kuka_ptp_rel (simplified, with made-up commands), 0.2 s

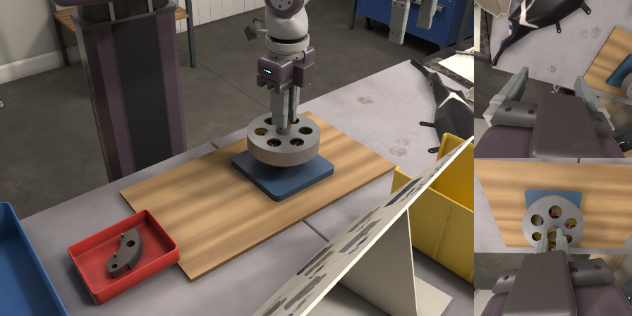R joints -33 48 31 71 0 29 19, 437 57 124, 1 0 -100, 26 -97 0, 16. L joints 32 34 25 93 0 26 -21, 403 400 193, 1 1 -100, 18 -98 -1, 94. Torso joints 789. Base. Camera 1022 -412 596, -68 42 -60, 54 84 -2

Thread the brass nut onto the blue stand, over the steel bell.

R: PTP_REL {A1 0.04, A2 0.09, A3 -0.10, A4 -0.05, A5 0.58, A6 0.33, A7 21.89}
R: GRIP(0.2)
